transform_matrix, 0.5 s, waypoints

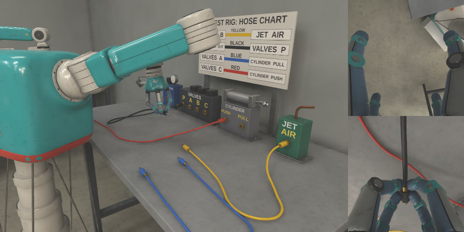R 295 -355 115, -2 -16 -99, 55 -82 12, 13, tips 0 -12 121, 9 0 122, 0 14 122, -17 0 122. L 369 328 171, 0 0 -100, 0 -100 0, 126, tips 0 73 123, 73 0 123, 0 -73 123, -73 0 123. Base. Camera -478 -793 385, 85 42 -31, 44 -90 -1
right matrix: 0.833 0.553 -0.020 0.295 0.544 -0.824 -0.160 -0.355 -0.105 0.122 -0.987 0.115; gripper: 0.013; thumb: 0.000 -0.012 0.121; index: 0.009 0.000 0.122; middle: 0.000 0.014 0.122; ring: -0.017 0.000 0.122
left matrix: 1.000 0.003 0.001 0.369 0.003 -1.000 0.004 0.328 0.001 -0.004 -1.000 0.171; gripper: 0.126; thumb: 0.000 0.073 0.123; index: 0.073 0.000 0.123; middle: 0.000 -0.073 0.123; ring: -0.073 0.000 0.123
base: 0.000 0.000 0.000

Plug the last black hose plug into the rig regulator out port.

right matrix: 0.833 0.553 -0.020 0.295 0.544 -0.824 -0.159 -0.354 -0.105 0.122 -0.987 0.116; gripper: 0.000; thumb: 0.000 0.011 0.105; index: -0.025 0.000 0.093; middle: 0.000 -0.020 0.095; ring: 0.018 0.000 0.095
left matrix: 1.000 0.008 0.002 0.368 0.008 -1.000 0.004 0.329 0.002 -0.004 -1.000 0.171
base: -0.002 -0.006 0.150
